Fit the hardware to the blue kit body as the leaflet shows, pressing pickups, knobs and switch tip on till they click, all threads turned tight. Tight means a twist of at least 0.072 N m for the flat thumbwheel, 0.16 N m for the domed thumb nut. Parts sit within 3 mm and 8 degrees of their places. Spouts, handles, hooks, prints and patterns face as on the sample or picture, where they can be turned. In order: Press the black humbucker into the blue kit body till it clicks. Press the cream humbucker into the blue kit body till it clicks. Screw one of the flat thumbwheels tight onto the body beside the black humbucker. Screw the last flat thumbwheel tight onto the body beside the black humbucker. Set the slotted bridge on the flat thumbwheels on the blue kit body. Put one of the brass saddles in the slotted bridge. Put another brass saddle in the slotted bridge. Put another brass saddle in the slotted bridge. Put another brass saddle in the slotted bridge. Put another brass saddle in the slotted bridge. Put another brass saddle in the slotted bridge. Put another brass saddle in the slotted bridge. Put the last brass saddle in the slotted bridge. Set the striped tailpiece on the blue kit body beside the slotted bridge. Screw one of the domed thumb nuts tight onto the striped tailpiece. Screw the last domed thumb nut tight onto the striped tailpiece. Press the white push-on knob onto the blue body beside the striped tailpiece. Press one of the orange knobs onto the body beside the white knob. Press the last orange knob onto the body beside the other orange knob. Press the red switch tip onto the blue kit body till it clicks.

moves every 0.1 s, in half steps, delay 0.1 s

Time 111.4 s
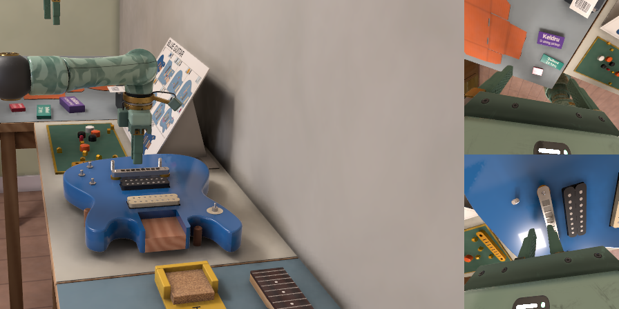C520 R452636605500600500526500403021e396580559 L359589780499600499546500411110e289552787

R426510606500524500500
R425514610500526500500e528496535
R425516610502526500500e531494542
R425516610502524500500
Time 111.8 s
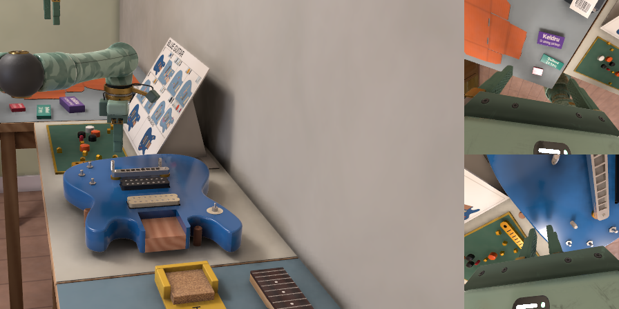C520 R437638627500600500509500400021e400580563 L359589780499600499546500411110e289552787

R423516610502524500500
R425518610500524500500
R428522605500524502500
R435526597502522502500
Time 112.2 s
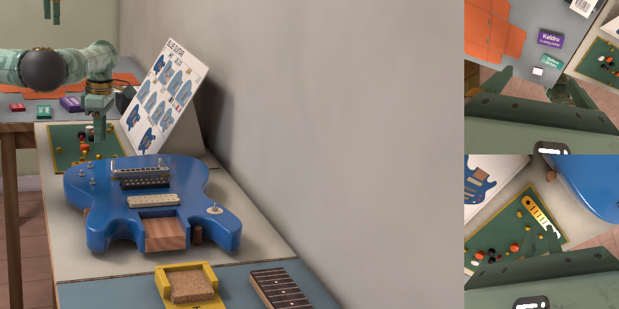C520 R422642650501600500491500400021e408580576 L359589780499600499546500411110e289552787

R449534575502520500500
R464538550502516500500
R481534526
R493522509502504500500
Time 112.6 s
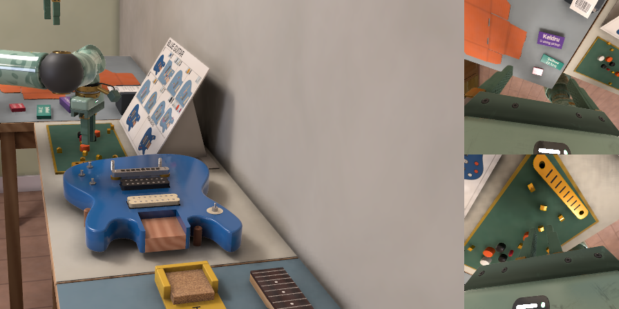C520 R412648663500600500479500402021e413584590 L359589780499600499546500411110e289552787

R498510500
hold
R500500500
hold
hold
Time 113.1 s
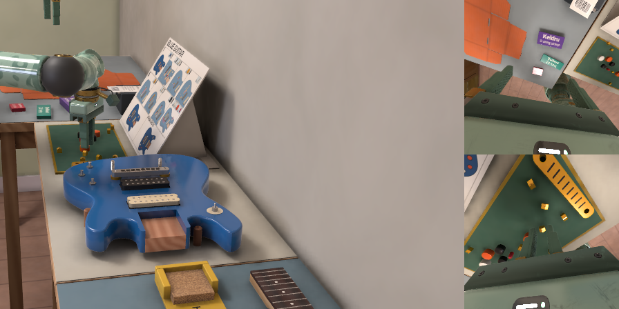C520 R412651664500600501477501403021e414586591 L359589780499600499546500411110e289552787

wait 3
R498506500
R498514500500498498500
R500520500
R500520500
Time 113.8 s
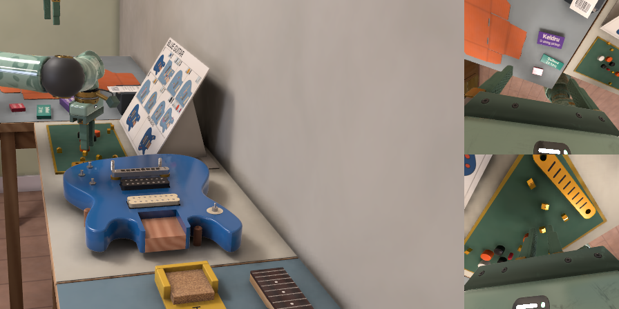C520 R412653664501600501478501402021e414587592 L359589780499600499546500411110e289552787

R500516500
R498510500
R500504500
hold
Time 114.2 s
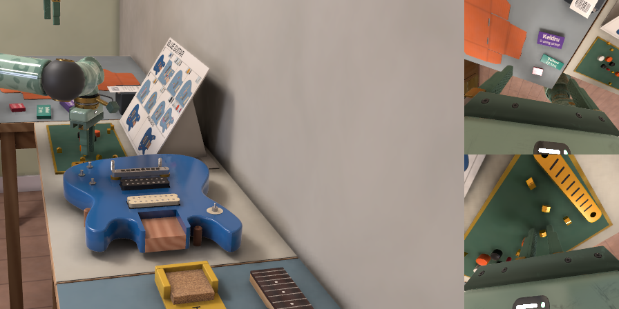C520 R412656664501600501478501402021e414589592 L359589780499600499546500411110e289552787

hold
R498500500500500500488
hold
hold
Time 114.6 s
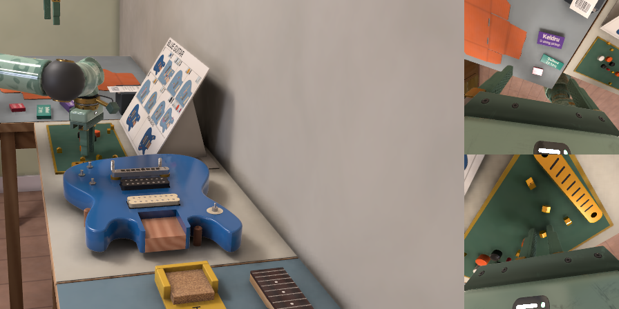C520 R412656664501600501478501402012e414589592 L359589780499600499546500411110e289552787

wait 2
R500498498500500500497
R500498498500500500497
R500500500500500500497
R498500500500500500497
R498500500500500500497
R500498500500500500505
R500492500
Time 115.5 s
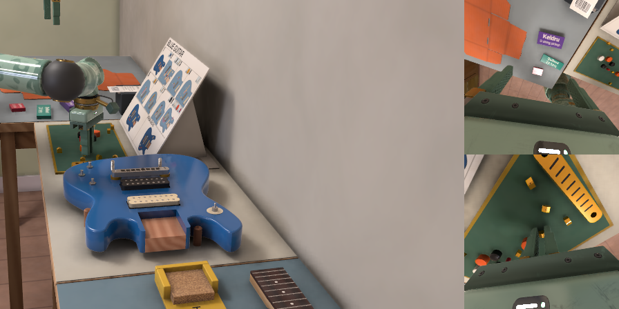C520 R412656664501600501478501402012e414589592 L359589780499600499546500411110e289552787

R500480500
R503464488500498500500
R514450469500492500500
R531446443500486500500
